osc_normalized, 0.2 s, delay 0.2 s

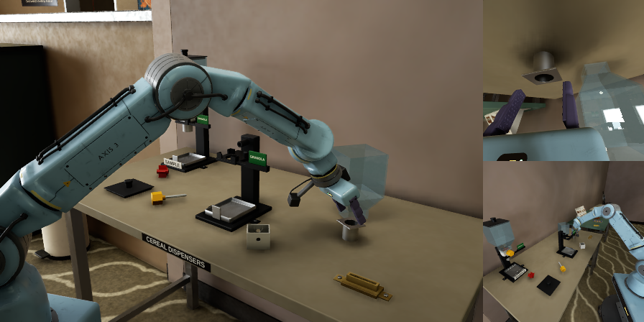R 515 -550 792, 31 -39 -87, 79 61 0, 64. Base. Camera -435 -568 1202, 92 25 -31, 27 -96 0

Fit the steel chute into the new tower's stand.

[0.015, -0.009, -0.063, 0.000, 0.000, 0.000, -0.78, 0.000, 0.000, 0.000]
